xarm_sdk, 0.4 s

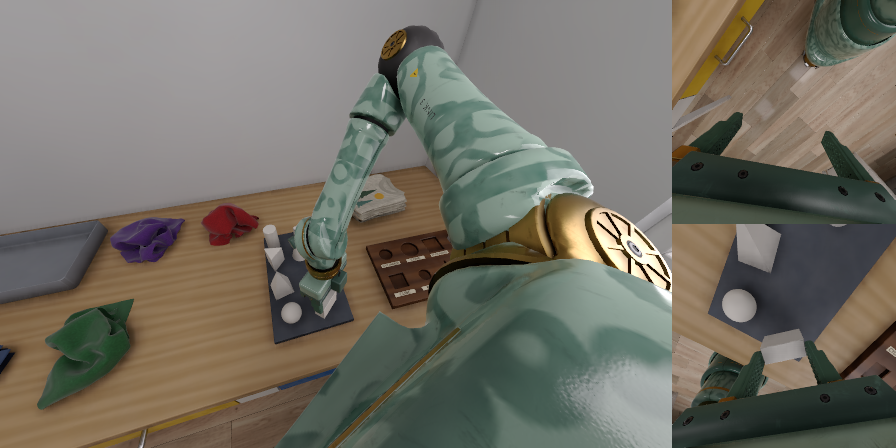R 303 -238 96, -1 0 -100, 21 -98 0, 57. L 296 380 194, 0 0 -100, -100 3 0, 110. Base. Head -49 46. Camera 117 -60 603, 46 -52 -72, -75 -66 0
right.set_servo_cartesian([303.4, -238.5, 96.2, -179.7, 0.4, 12.1])
right.set_gripper_position(443)
left.set_servo_cartesian([296.4, 379.8, 194.3, 179.7, 0.1, -91.6])
left.set_gripper_position(850)
base.move(0.0, 0.0, 0.0)
head.move(-48.7, 45.8)

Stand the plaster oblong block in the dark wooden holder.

right.set_servo_cartesian([282.3, -310.1, 106.9, -179.5, 0.4, 5.5])
right.set_gripper_position(366)
left.set_servo_cartesian([296.1, 379.5, 194.0, 179.7, 0.1, -91.6])
base.move(0.0, 0.1, 0.0)
